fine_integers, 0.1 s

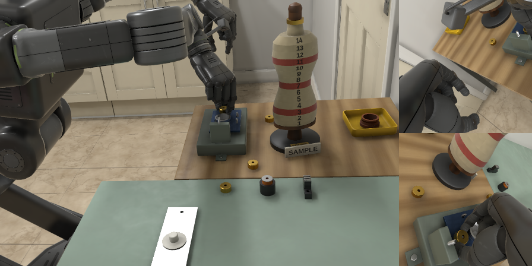R 465 36 59, 0 0 -100, 67 -74 0, 8, tips 14 31 124, 16 64 125, 7 44 64, -10 42 57, -22 41 51. L 450 246 138, 0 0 -100, -86 51 0, 18, tips 15 -24 125, 16 -70 126, 6 -44 74, -10 -41 66, -22 -39 60. Base. Camera 559 -919 518, -15 86 -48, 99 11 -10
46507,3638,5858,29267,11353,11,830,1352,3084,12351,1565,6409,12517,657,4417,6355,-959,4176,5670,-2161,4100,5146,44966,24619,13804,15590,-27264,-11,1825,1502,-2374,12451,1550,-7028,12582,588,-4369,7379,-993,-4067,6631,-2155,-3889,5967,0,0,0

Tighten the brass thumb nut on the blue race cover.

46508,3531,5941,29455,10839,-11,958,1352,2884,12351,1558,6430,12495,656,4325,6455,-966,4145,5777,-2153,4088,5245,44969,24585,13783,15585,-27259,-15,1794,1521,-2395,12451,1540,-6985,12579,582,-4384,7406,-997,-4084,6634,-2132,-3889,5969,1,1,-1
